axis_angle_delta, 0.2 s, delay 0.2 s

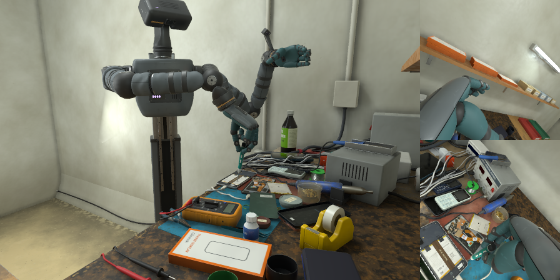R 408 213 136, -11 -6 -99, 40 91 -10, 2, tips 14 37 124, 24 56 126, 6 53 125, -10 42 58, -22 41 53. L 322 388 412, 79 -56 -24, -61 -76 -23, 96, tips 15 12 123, 21 -106 124, 4 -106 125, -13 -107 122, -28 -104 102. Camera 1174 -46 342, -96 20 -22, 20 98 -1

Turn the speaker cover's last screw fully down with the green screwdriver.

right position: -0.5 -0.7 -0.2; rotation: 0.19 -0.03 0.98 16.6; gripper: 0.0; thumb: 0.0 0.5 -0.1; index: -0.1 -0.4 -0.1; middle: 0.0 -0.2 -0.1; ring: 0.0 0.0 -0.1; little: 0.0 0.1 0.0
left position: 0.0 0.0 0.0; rotation: -0.38 -0.84 0.38 0.1
